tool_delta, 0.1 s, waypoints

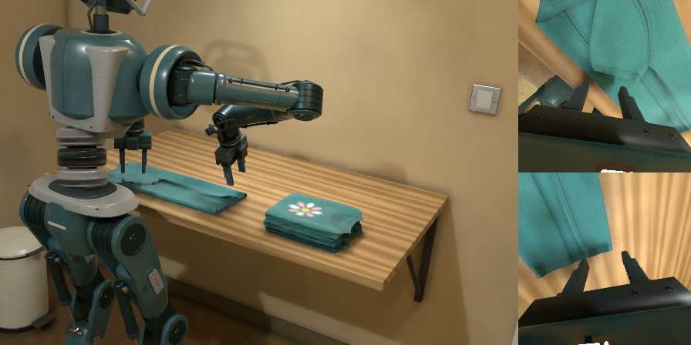R -24 657 1734, 18 94 30, 47 -35 81, 60. L -346 678 1783, 0 100 1, 99 0 13, 52. Base. Camera 1544, 2 35 94, 100 -7 0

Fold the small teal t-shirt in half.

R499499501500500500500 L499500499500500498500 B473459501
